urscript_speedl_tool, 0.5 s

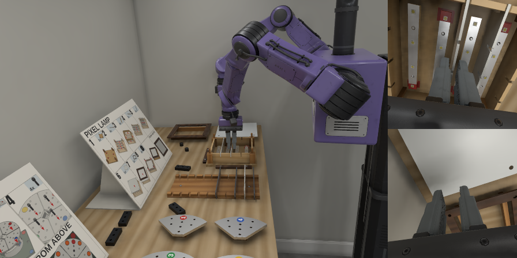R 128 401 1441, 0 100 0, -33 0 -94, 23. L 119 481 1135, 0 100 0, -99 0 17, 12. Base. Camera 531, -3 33 94, 100 8 0

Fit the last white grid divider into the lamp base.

speedl(in_tool([0.000, 0.000, 0.000, 0.00, 0.00, 0.00]), a=5) # right
rq_move(192) # right
speedl(in_tool([0.034, -0.007, -0.091, 0.00, 0.00, 0.00]), a=5) # left
rq_move(222) # left
set_base([0.000, 0.000, 0.000])
